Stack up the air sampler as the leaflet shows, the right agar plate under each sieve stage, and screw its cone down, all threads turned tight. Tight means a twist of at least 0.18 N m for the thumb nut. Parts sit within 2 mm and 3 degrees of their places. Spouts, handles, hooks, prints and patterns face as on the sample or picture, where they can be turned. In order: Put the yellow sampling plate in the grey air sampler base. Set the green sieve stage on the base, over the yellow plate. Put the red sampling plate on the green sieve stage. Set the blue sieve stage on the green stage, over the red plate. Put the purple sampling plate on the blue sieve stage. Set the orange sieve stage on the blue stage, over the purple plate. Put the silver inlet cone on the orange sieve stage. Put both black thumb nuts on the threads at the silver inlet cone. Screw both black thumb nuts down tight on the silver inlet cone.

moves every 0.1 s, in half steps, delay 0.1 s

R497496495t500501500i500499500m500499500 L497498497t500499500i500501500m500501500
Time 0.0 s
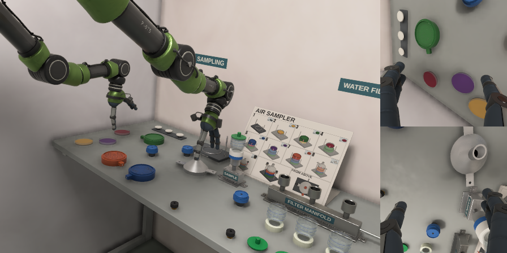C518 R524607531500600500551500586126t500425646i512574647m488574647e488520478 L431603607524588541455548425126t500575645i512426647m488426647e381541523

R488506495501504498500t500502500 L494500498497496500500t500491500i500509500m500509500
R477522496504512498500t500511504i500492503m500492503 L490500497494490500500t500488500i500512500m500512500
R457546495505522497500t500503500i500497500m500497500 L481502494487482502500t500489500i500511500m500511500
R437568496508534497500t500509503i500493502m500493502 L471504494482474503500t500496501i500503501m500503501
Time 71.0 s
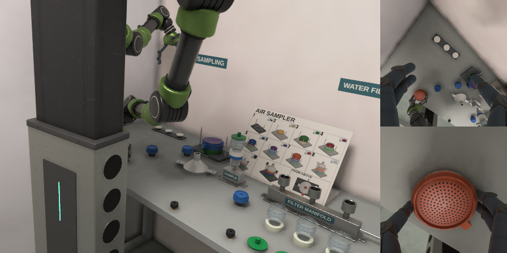C518 R430635563500600499600500508099t500442646i512558647m488558647e487557491 L478542667500600500600500494096t500557645i512444647m488444647e435518591

R525436505500520500500
R551434515500532500500 L501496496
R577438527502542501500
R602444535500546500500
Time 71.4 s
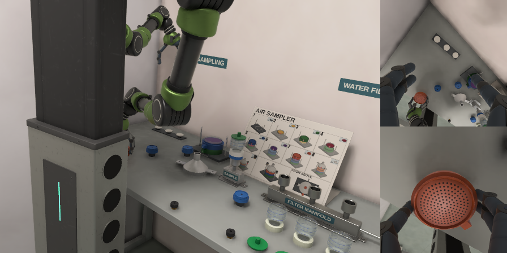C518 R433627565500600500600500499099t500442646i512558647m488558647e489559488 L477542667500600500600500494096t500557645i512444647m488444647e435518591

R618450544501548498500
R627454546501548498500
R630456548501546498500
R631460547500546500500
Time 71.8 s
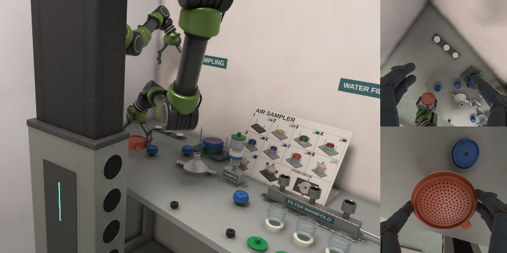C518 R451618572500600500596500473099t500442646i512558647m488558647e496561485 L478542667500600500600500494096t500557645i512444647m488444647e435518591

R631460547500544500500
R633462548500544500500
R633462548501544498500
R633464548501544498500
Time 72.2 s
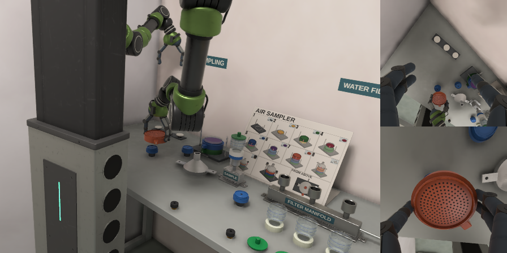C518 R472612580499600500587501450099t500442646i512558647m488558647e501561485 L478542667500600500600500494096t500557645i512444647m488444647e435518591

R633466548501544498500
R633466548500544500500
R634466547500544500500
R634466547501544498500
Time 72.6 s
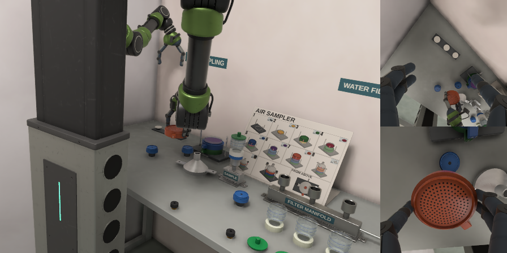C518 R496606589499600500569501428099t500442646i512558647m488558647e506560489 L478542668500600500600500494096t500557645i512444647m488444647e435518591

R634470547501546498500
R634474550503546500500
R634482552503548500500
R629500553501548498500
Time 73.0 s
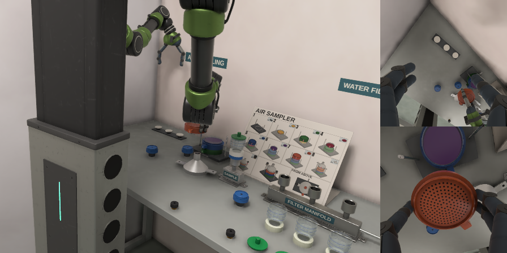C518 R518602597499600501548501412099t500442646i512558647m488558647e511557495 L478542668500600500600500494096t500557645i512444647m488444647e435518591

R615526554500548500500
R590546546498542499500
R558558534498534499500
R530550518498522499500
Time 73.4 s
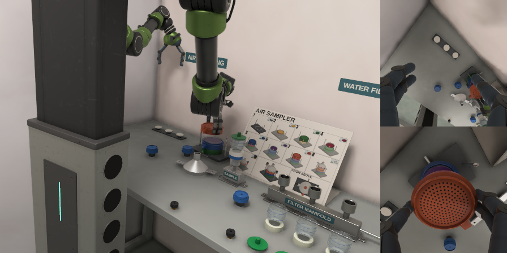C518 R536607606499600501524501403099t500442646i512558647m488558647e518552504 L478542668500600500600500494096t500557645i512444647m488444647e435518591

R510532506
hold
R500502497501502498500
hold
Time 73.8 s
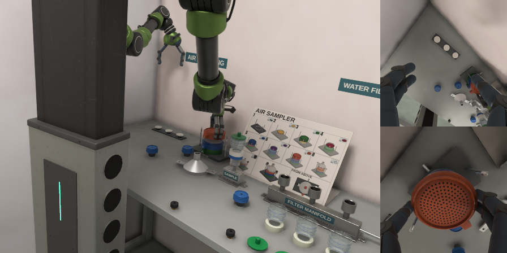C518 R539612608499600500517500401099t500442646i512558647m488558647e519550507 L478542667500600500600500494096t500557645i512444647m488444647e435518591

hold
R497502500
R496508502
R496514502
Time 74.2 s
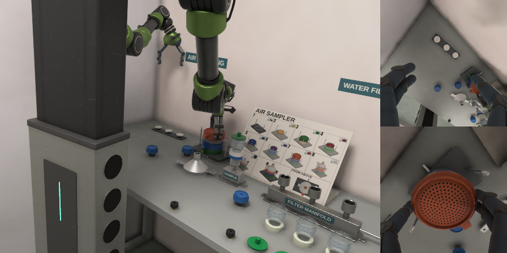C518 R538613608500600500517500401099t500442646i512558647m488558647e519550507 L478542667500600500600500494096t500557645i512444647m488444647e435518591

R497520500
R498520499
R500522497
R500518497
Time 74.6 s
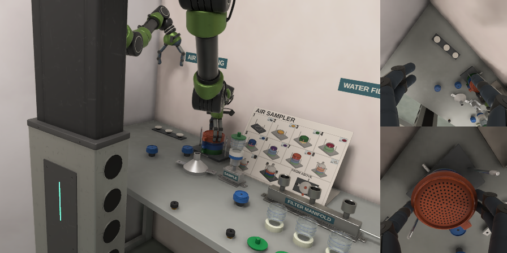C518 R538617609500600500517500401099t500442646i512558647m488558647e519549508 L478542668500600500600500494096t500557645i512444647m488444647e435518591

R500516497
hold
hold
hold
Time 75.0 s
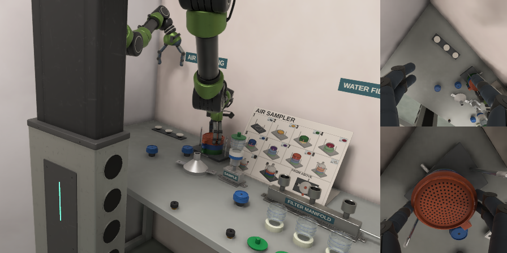C518 R538619609500600500517500401099t500442646i512558647m488558647e519549508 L478542667500600500600500494096t500557645i512444647m488444647e435518591

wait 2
R501494496
R501494496500498500500
hold
R500498494
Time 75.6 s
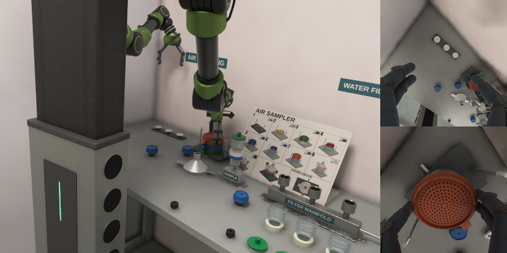C518 R538619609500600500517500402099t500442646i512558647m488558647e519549508 L478542668500600500600500494096t500557645i512444647m488444647e435518591

R500500494
hold
hold
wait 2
R500500497t500514501i500489501m500488501
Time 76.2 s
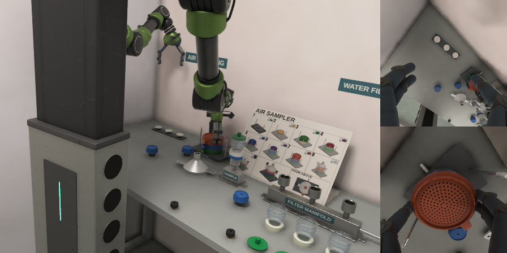C518 R538619608500600500518500402099t500442646i512558647m488558647e519549508 L478542667500600500600500494096t500557645i512444647m488444647e435518591

Rt500505501i500496501m500496501
Rt500499500i500501500m500501500
Rt500498500i500502500m500502500
Rt500497500i500503500m500503500
Rt500496500i500504500m500504500
Rt500493500i500506500m500506500
Ri500504500m500504500
hold
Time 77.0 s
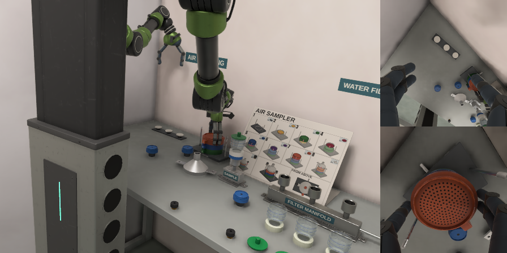C518 R538620609500600500518500402113t500435646i512565647m488565647e519549508 L478542668500600500600500494096t500557645i512444647m488444647e435518591

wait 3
R500496497
R500484497
R500470497
R501454496
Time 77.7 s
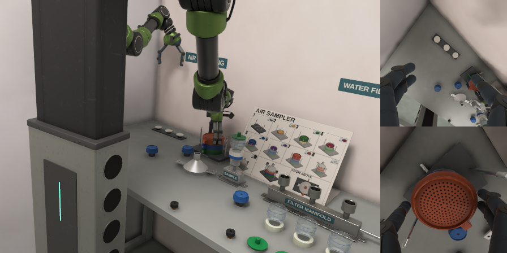C518 R538619609500600500518500402116t500433646i512566647m488566647e519549508 L478542667500600500600500494096t500557645i512444647m488444647e435518591

R500446497
R500456497
R500474497498500499500
hold
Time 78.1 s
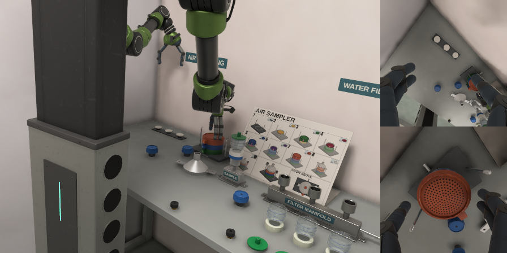C518 R538612608500600500518500402116t500433646i512566647m488566647e519550507 L478542667500600500600500494096t500557645i512444647m488444647e435518591

hold
hold
R496492483502492501500t500504500i500496500m500496500
R491486468502484501500t500512500i500488500m500488500
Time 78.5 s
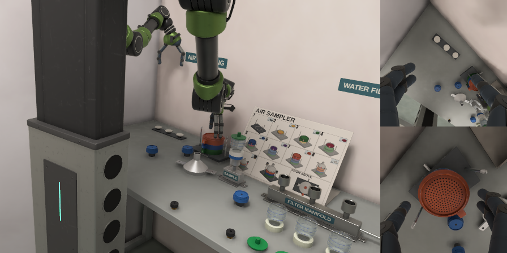C518 R538611608501600499518499402116t500433646i512566647m488566647e519550507 L478542668500600500600500494096t500557645i512444647m488444647e435518591

R483480443503470500500m500488500
R476478424503460500500t500511500i500489500m500488500
R469480413502454501500t500511500i500489500m500488500
R466486408502452501500t500511500i500488500m500488500
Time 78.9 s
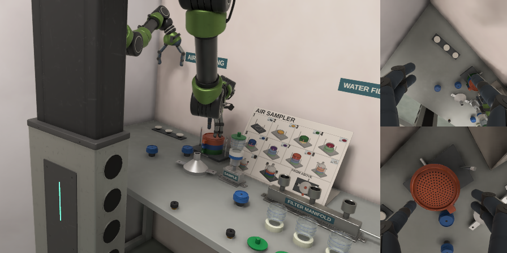C518 R536608602501600501531500405093t500444646i512554647m488554647e517554500 L478542668500600500600500494096t500557645i512444647m488444647e435518591

R463494408500450503500t500511500i500488500m500488500
R463500408499450502500t500511500i500488500m500488500
R464504411499448502500t500512500i500488500m500489500
R464508411498448499500t500502500i500498500m500498500
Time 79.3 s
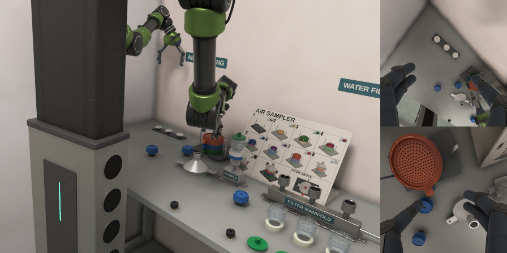C518 R530607587500600502556501417066t500457646i512541647m488540647e515559489 L478542667500600500600500494096t500557645i512444647m488444647e435518591

R462510412500450500500t500508499i500494499m500494499
R464510413498450499500t500502500i500499500m500499500
R465512417497450500500t500508498i500494499m500494499
R467512422497450500500t500501500i500498500m500499500
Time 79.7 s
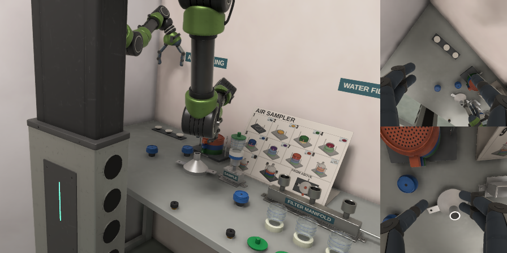C518 R524608573500600501577501436051t500465645i512534646m488533646e512563478 L478542667500600500600500494096t500557645i512444647m488444647e435518591

R471514430499450502500t500506499i500495499m500496499
R474512441500452500500t500499501i500500501m500501501
R481514457500460500500
R487514473500470500500m500501501
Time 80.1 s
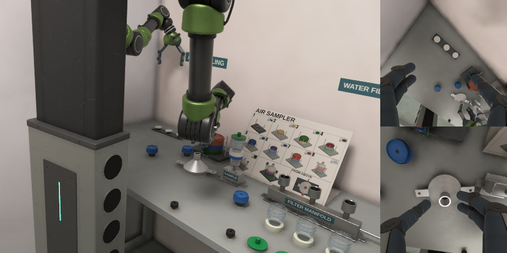C518 R519611562500600501592500460044t500470645i512530646m488531646e510564471 L478542667500600500600500494096t500557645i512444647m488444647e435518591

R493510486497482500500i500501500
hold
R500500497
R500500497500500500500
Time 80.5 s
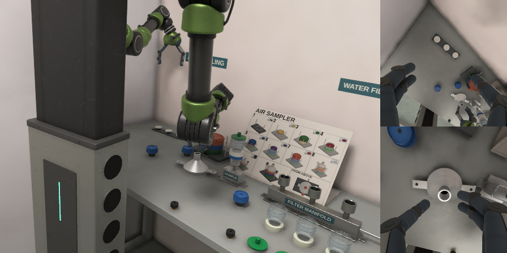C518 R517612558500600500596500473047t500467646i512532647m488532647e509564471 L478542667500600500600500494096t500557645i512444647m488444647e435518591

hold
hold
R503516497t500502500i500499500m500498500
R503534497t500507499i500494499m500494499
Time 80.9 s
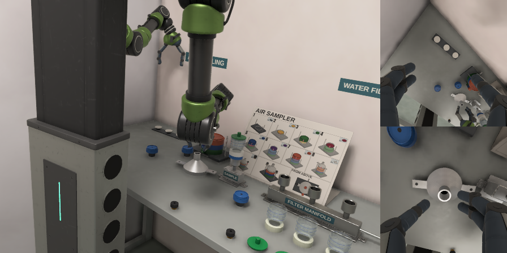C518 R517613558500600500596500473048t500467646i512532647m488532647e509564471 L478542667500600500600500494096t500557645i512444647m488444647e435518591

R503546497t500502500i500498500m500498500
R501548498t500508498i500493499m500494499
R501538498t500500501i500499500m500499500
R500528497t500505499i500496499m500496499
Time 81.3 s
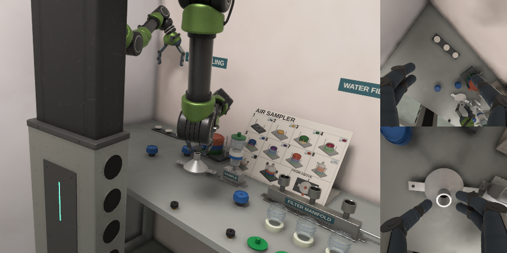C518 R518619558500600500596500473039t500472645i512528646m488528646e509564470 L478542667500600500600500494096t500557645i512444647m488444647e435518591

Rt500497501i500501501m500501501
R500508497m500501500
hold
Rt500499500
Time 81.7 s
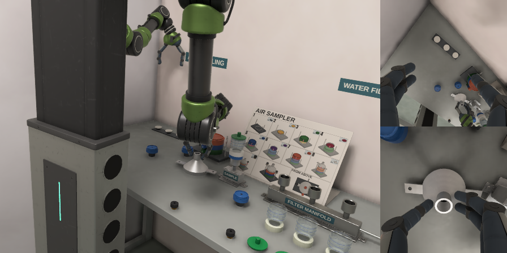C518 R518623558500600500596500473037t500473645i512527647m488527647e509564470 L478542667500600500600500494096t500557645i512444647m488444647e435518591

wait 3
Rt500504500i500495499m500497500
Rt500505500i500494499m500496500
hold
Rt500505500i500495500m500496500
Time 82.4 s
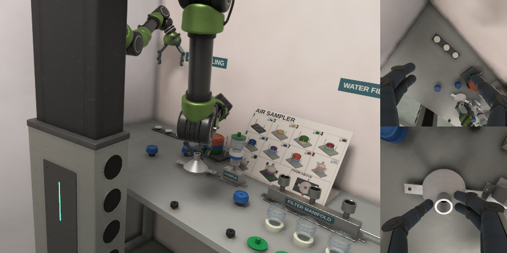C518 R518623558500600500596500473034t500474645i512525646m488526646e509564470 L478542667500600500600500494096t500557645i512444647m488444647e435518591

Rt500505500i500496500m500496500
Rt500505500i500496500m500496500
Rt500499500i500496500m500496500
R500498497t500499500i500496500m500496500
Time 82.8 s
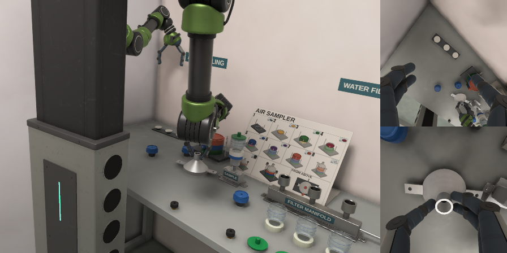C518 R518623558500600500596500473024t500480645i512520646m488521646e509564470 L478542667500600500600500494096t500557645i512444647m488444647e435518591

Ri500501500m500496500
Ri500501500m500496500
Rm500496500
Rt500504499i500497499m500499499
Rt500508497i500493498m500496498
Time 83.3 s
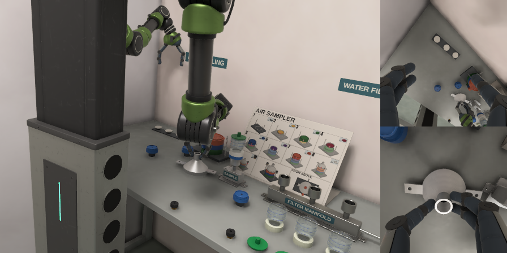C518 R518623558500600500596500473023t500478646i512519647m488517647e509564470 L478542667500600500600500494096t500557645i512444647m488444647e435518591

hold
R500496497t500507498m500495499
R500478497t500508497i500494498m500493498
R502454501t500510497i500492498m500492498
R506422518502506501500m500492497
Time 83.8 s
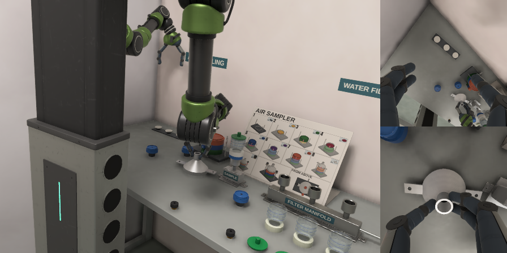C518 R518622558500600500596500473020t500480645i512517646m488517646e509564470 L478542667500600500600500494096t500557645i512444647m488444647e435518591

R510400538502512501500
R520392562500516500500t500511497i500490497m500491497
R529396583500518500500t500512495i500489496m500489496
R536406599500518500500t500514495i500488496m500488496
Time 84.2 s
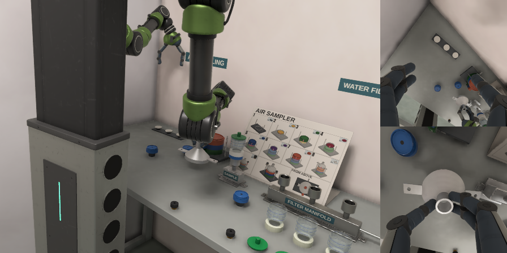C518 R519609563500600501595501468019t500481645i512517646m488517646e511563475 L478542667500600500600500494096t500557645i512444647m488444647e435518591

R541416609500518500500
R544432617500518500500
R549444621501518498500
R552462624501518498500
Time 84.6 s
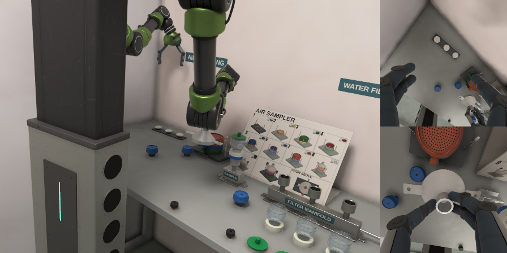C518 R525595581500600500591500459018t500481645i512517646m488517646e516558492 L478542668500600500600500494096t500557645i512444647m488444647e435518591

R552476621501520498500
R544494599502518501500
R535506570502516501500
R523508538
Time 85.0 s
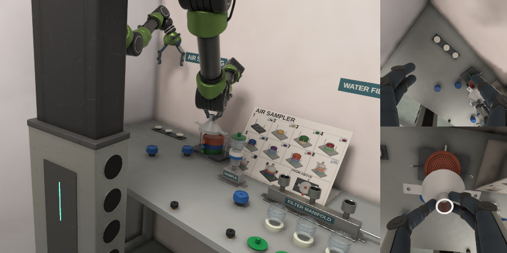C518 R533590601500600500586500449018t500481645i512517646m488517646e522547510 L478542668500600500600500494096t500557645i512444647m488444647e435518591

R511504515501506498500
hold
hold
hold
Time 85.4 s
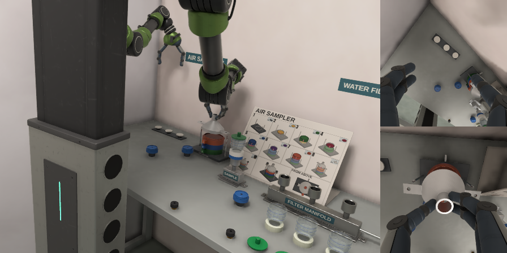C518 R536592606500600500584500445018t500481645i512517646m488517646e524544514 L478542667500600500600500494096t500557645i512444647m488444647e435518591

hold
R506504508501498496500
R511510515501496493500
R511514515501496493500
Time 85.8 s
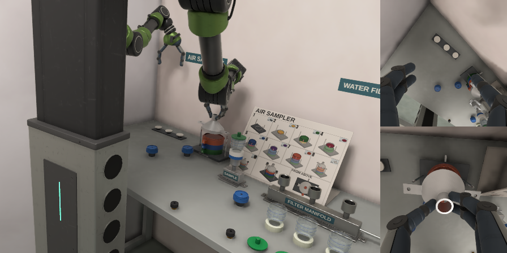C518 R536592606501600500584500445018t500481645i512517646m488517646e524544514 L478542667500600500600500494096t500557645i512444647m488444647e435518591

R506520508
R502522501
R500522497
R501522496
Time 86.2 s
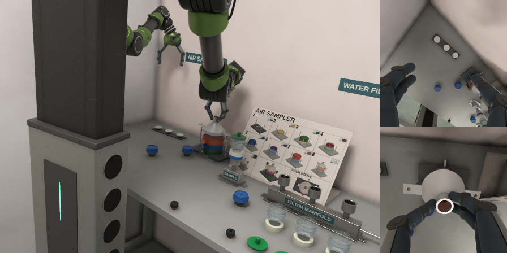C518 R538595609503600500585497447018t500481645i512517646m488517646e524542516 L478542668500600500600500494096t500557645i512444647m488444647e435518591

R501522496t500513495i500487495m500488495
R501520496
R500516497
R500510497
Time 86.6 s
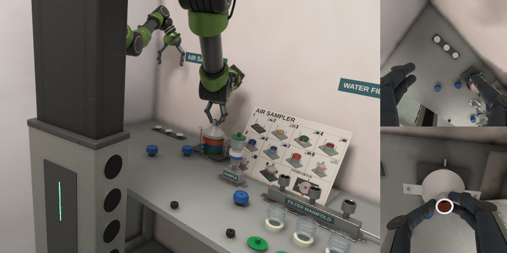C518 R538599608504600500585497447018t500481645i512516646m488516646e524542516 L478542667500600500600500494096t500557645i512444647m488444647e435518591

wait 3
Rt500507498i500494498m500494498
Rt500501500i500500501m500500501
Rt500499500i500502500m500502500
Rt500497500i500503500m500503500
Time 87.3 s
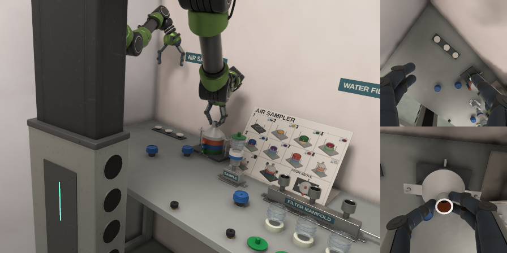C518 R538601609504600501585497447020t500480645i512517647m488517647e524542516 L478542667500600500600500494096t500557645i512444647m488444647e435518591

Rt500496499i500504499m500503499
Rt500492500i500510500m500509500
Rt500492500i500510500m500509500
Rt500494501
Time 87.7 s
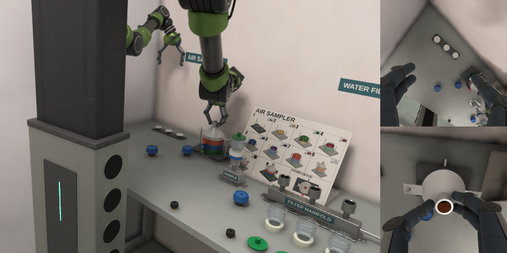C518 R538601609504600500585497447028t500476645i512522646m488521646e524542516 L478542667500600500600500494096t500557645i512444647m488444647e435518591

Ri500503500m500504500
Ri500501500
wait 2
R500486497
R500466497
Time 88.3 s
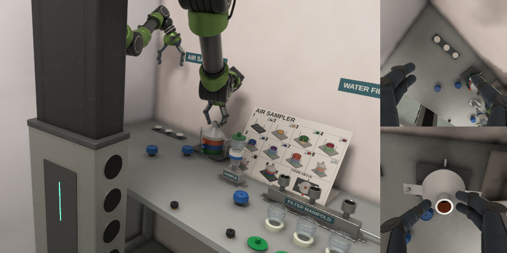C518 R538601608504600500585497447042t500470645i512529646m488528646e524542516 L478542667500600500600500494096t500557645i512444647m488444647e435518591

R501446493500494500500
R500438487499482502500
R504444477499470502500
R505454467499460504500
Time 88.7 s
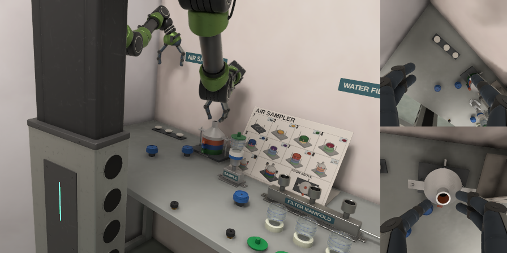C518 R538593608503600500587497451042t500470645i512529646m488529646e524542516 L478542667500600500600500494096t500557645i512444647m488444647e435518591

R507466456499454504500
R509474450499450504500
R509478453497454503500
R507482458497462503500
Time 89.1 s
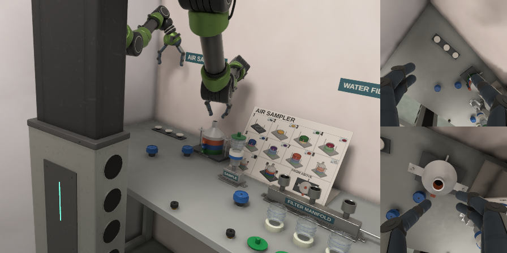C518 R539588601501600501597499475042t500470645i512529646m488529646e526542515 L478542667500600500600500494096t500557645i512444647m488444647e435518591

R505486470497474503500
R503492481499484502500
hold
hold
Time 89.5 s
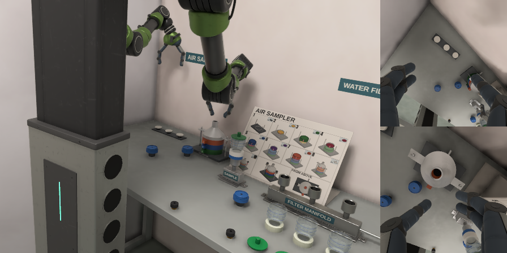C518 R540586597500600500599500490042t500470645i512529646m488529646e527542514 L478542667500600500600500494096t500557645i512444647m488444647e435518591

hold
hold
R500488497e503484505 L500486497e500484503
R500472497e503468505 L500470497e500468503
R500454497e503452505 L500452497e500452503
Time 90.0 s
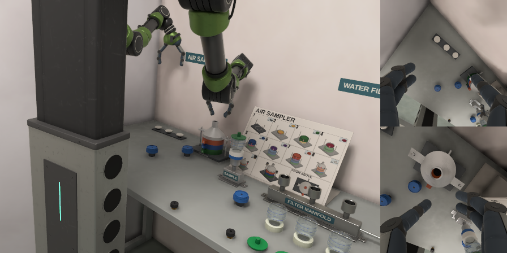C518 R540585597500600500600500490042t500470645i512529646m488529646e527542515 L478542668500600500600500494096t500557645i512444647m488444647e435518591

R498446496e502444504 L500446494e502444501
R498450496e502446504 L500450494e502446501
Re502460504 L500468494e502462501
R500484497
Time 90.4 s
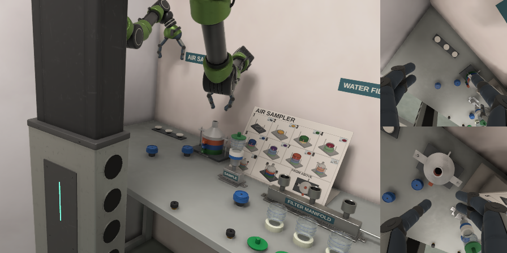C518 R540578597500600500600500490042t500470645i512529646m488529646e527535515 L478534667500600500600500494096t500557645i512444647m488444647e435510591

hold
L501496498
hold
hold
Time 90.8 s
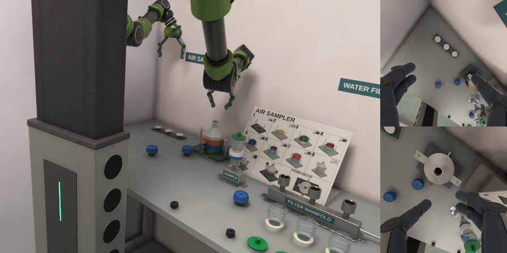C518 R540576597500600500600500490042t500470645i512529646m488529646e527533515 L478533668500600500600500494096t500557645i512444647m488444647e435508591

hold
B498499498
B489496490
B474491477
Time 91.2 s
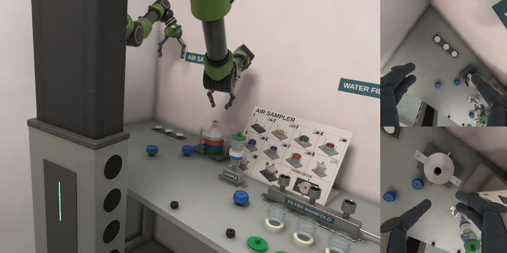C518 R540576596500600500599500490042t500470645i512529646m488529646e527533514 L478533667500600500600500494096t500557645i512444647m488444647e436508591

B460487465
B450484457
B445483453
B446483453
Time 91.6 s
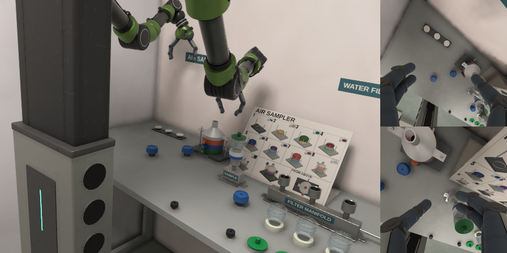C518 R549576568500600500598500479042t500470645i512529646m488529646e527533491 L495533645500600500599500483096t500557645i512444647m488444647e443509576

B453485459
B465489469
L500512518498500499500 B481494482
hold
